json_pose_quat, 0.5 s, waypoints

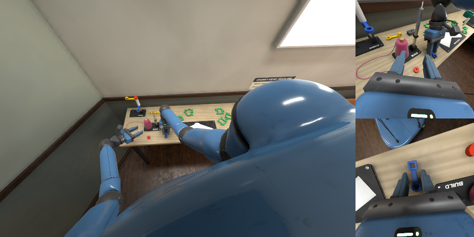R 516 -210 17, -28 21 -94, 58 81 0, 34. L 584 -33 141, 23 -88 -42, -97 -25 0, 47. Base. Camera 90 -40 895, 46 -31 -83, -56 -83 0
{"right": {"position": [0.516, -0.210, 0.017], "rotation": [0.167, -0.302, -0.937, -0.056], "gripper": 0.034}, "left": {"position": [0.584, -0.033, 0.141], "rotation": [0.329, 0.668, -0.515, 0.425], "gripper": 0.047}, "base": [0.000, 0.000, 0.000]}

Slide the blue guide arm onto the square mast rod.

{"right": {"position": [0.515, -0.209, 0.017], "gripper": 0.000}}
